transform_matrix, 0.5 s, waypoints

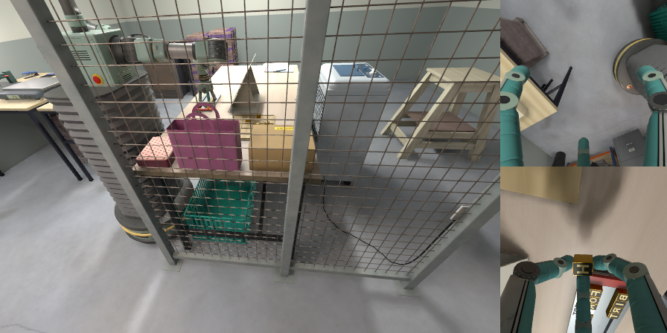R 290 -416 71, 0 0 -100, 27 96 0, 19, tips 0 -22 146, 17 10 146, -10 5 142. L 468 414 270, 0 0 -100, 0 -100 0, 142, tips 0 82 147, 71 -41 147, -71 -41 147. Base. Camera -905 -906 579, 76 16 -63, 17 -98 -5
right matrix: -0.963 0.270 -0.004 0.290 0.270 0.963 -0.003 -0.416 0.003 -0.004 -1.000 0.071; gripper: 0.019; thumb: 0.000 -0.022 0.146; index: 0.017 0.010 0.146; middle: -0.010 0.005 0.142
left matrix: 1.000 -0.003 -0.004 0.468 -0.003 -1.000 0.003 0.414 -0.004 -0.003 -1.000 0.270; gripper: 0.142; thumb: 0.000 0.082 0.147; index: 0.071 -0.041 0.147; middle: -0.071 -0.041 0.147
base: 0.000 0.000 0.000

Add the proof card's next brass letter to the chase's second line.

right matrix: -0.903 0.429 -0.005 0.425 0.429 0.903 0.003 -0.325 0.006 0.001 -1.000 0.066; gripper: 0.004; thumb: 0.000 -0.006 0.138; index: 0.003 -0.008 0.136; middle: -0.006 0.002 0.140
left matrix: 1.000 -0.002 -0.004 0.467 -0.002 -1.000 0.003 0.414 -0.004 -0.003 -1.000 0.270
